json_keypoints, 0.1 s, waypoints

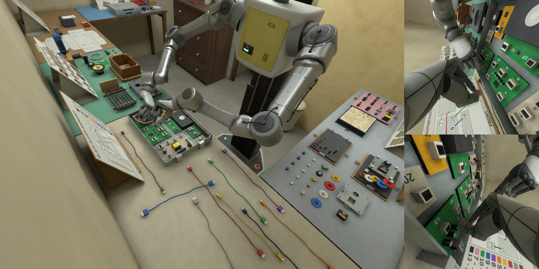R 647 -264 44, 75 5 -66, -2 100 5, 0, tips 17 41 134, 17 66 135, 7 48 68, -11 46 60. L 624 -124 116, 69 0 -72, -3 100 -2, 4, tips 16 -35 135, 18 -61 136, 7 -49 68, -11 -47 60. Base. Camera 896 491 760, -47 -48 -74, -77 63 7
{"right": {"points": [557.1, -269.6, 122.6, 647.6, -273.7, 43.3, 647.2, -253.5, 44.4], "thumb": [16.9, 40.7, 133.9], "index": [17.1, 65.8, 135.1], "middle": [6.9, 48.5, 67.5], "ring": [-10.8, 46.3, 60.0]}, "left": {"points": [541.0, -124.5, 202.8, 623.8, -112.2, 116.0, 624.5, -136.3, 116.6], "thumb": [15.8, -34.6, 135.1], "index": [17.5, -60.8, 135.5], "middle": [7.3, -49.0, 67.6], "ring": [-10.9, -47.0, 60.3]}, "base": [0.0, 0.0, 0.000]}

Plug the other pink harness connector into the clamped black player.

{"right": {"points": [557.1, -269.7, 115.3, 647.5, -273.7, 35.9, 647.1, -253.7, 36.9], "thumb": [21.6, 79.8, 112.4], "index": [24.8, 27.2, 115.0], "middle": [6.9, 48.5, 67.4], "ring": [-10.8, 45.4, 60.6]}, "left": {"points": [541.1, -124.7, 202.7, 623.9, -114.4, 115.8, 624.5, -134.4, 116.3], "thumb": [23.0, -55.8, 128.9], "index": [20.4, -40.3, 127.2], "middle": [7.1, -49.3, 67.2], "ring": [-10.9, -47.0, 60.4]}, "base": [0.1, -0.1, -0.001]}
